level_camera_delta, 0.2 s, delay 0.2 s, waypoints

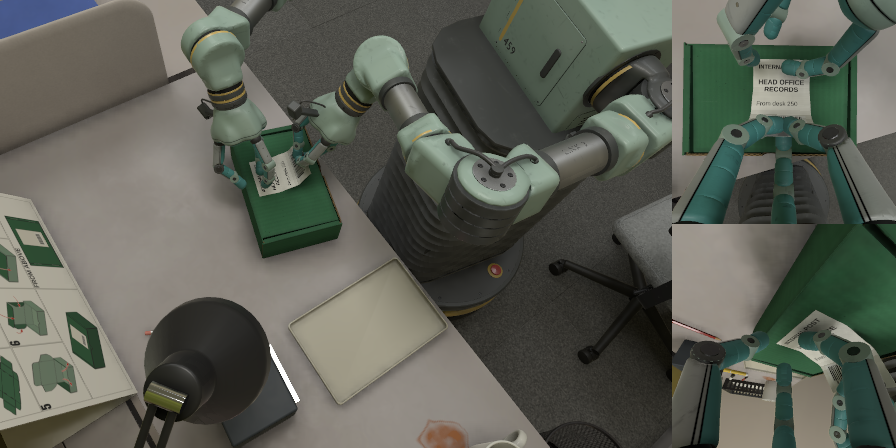R -42 814 484, 29 87 -41, 92 -14 36, 35, tips 0 -26 147, 22 13 147, -22 13 147. L 40 798 526, -46 87 -15, -70 -26 66, 0, tips 0 5 146, 6 -4 146, -7 -5 147. Base. Camera 1660, 12 89 44, 99 -13 0

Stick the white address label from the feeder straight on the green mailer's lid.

R500512500500500501501t500500500i500500500m500500500 L500499500t500489494i487508492m515509490 B500500500
